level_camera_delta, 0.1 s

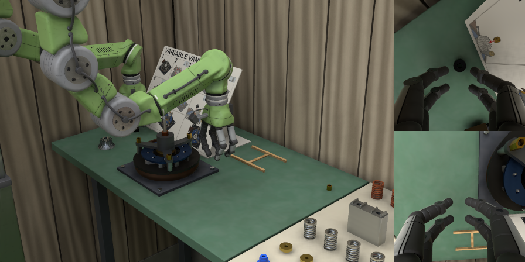R 39 668 1391, 0 100 0, -60 0 80, 21, tips 18 -19 146, 18 18 147, -18 18 146, -18 -19 146. L -242 733 1789, 0 100 0, 99 0 16, 37, tips 19 26 146, 18 -27 146, -18 -26 147, -18 26 146. Base. Camera 773, -1 40 92, 100 3 0

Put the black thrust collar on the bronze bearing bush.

R500500500500500500501t500500500i500500500m500500500r500500500 L500514501t500500500i500500500m500500500r500500500 B500500500
